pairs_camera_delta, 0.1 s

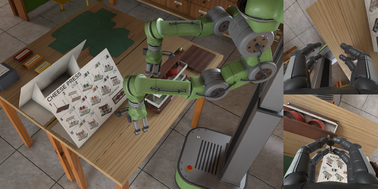R 57 -107 1339, 0 64 77, -26 74 -62, 11, tips 18 -14 146, 18 13 146, -18 13 146, -18 -13 147. L -22 129 1206, 0 65 76, -41 -70 59, 49, tips 18 32 146, 18 -32 146, -18 -33 146, -18 33 146. Base. Camera 1203, 0 -65 -76

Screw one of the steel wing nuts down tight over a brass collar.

R: position x=-21 y=-11 z=+10 rotation rx=-0.2 ry=-1.0 rz=-0.6 grip=+11 thumb thumb_x=+0 thumb_y=-6 thumb_z=+1 index index_x=+0 index_y=+5 index_z=+0 middle middle_x=+0 middle_y=+5 middle_z=+0 ring ring_x=+0 ring_y=-6 ring_z=+0 | L: position x=-1 y=+0 z=+0 thumb thumb_x=+0 thumb_y=+0 thumb_z=+0 index index_x=+0 index_y=+0 index_z=+0 middle middle_x=+0 middle_y=+0 middle_z=+0 ring ring_x=+0 ring_y=+0 ring_z=+0 | base forward=+0 left=+0 turn_left=+0.0
